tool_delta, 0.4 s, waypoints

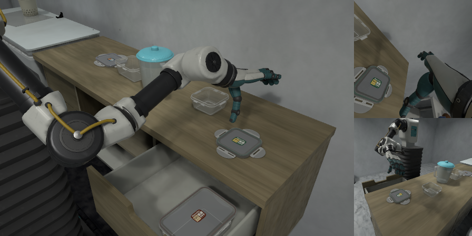R 204 394 675, 44 90 -3, 67 -31 67, 96, tips 15 -36 106, 21 130 107, 4 130 108, -13 130 104, -31 125 83. Camera 1379, 0 54 84, 100 0 0

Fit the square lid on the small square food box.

R528503514502499497500t500499499i500500500m500500501r500500500
